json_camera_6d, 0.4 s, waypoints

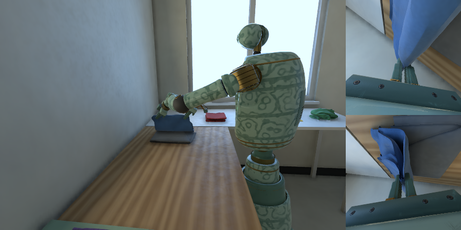R 89 13 1358, -47 68 56, -15 57 -81, 10. L -112 12 1394, -51 55 66, -13 71 -69, 8. Base. Camera 1298, -5 -96 -26
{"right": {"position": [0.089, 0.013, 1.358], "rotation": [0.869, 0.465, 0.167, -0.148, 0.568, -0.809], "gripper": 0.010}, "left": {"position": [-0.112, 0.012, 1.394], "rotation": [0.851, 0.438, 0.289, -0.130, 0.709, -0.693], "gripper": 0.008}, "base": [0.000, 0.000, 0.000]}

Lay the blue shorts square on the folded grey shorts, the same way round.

{"right": {"position": [0.083, 0.089, 1.301], "rotation": [0.876, 0.439, 0.199, -0.142, 0.629, -0.765], "gripper": 0.005}, "left": {"position": [-0.118, 0.087, 1.337], "rotation": [0.852, 0.425, 0.305, -0.127, 0.734, -0.667], "gripper": 0.005}, "base": [0.000, 0.000, 0.000]}
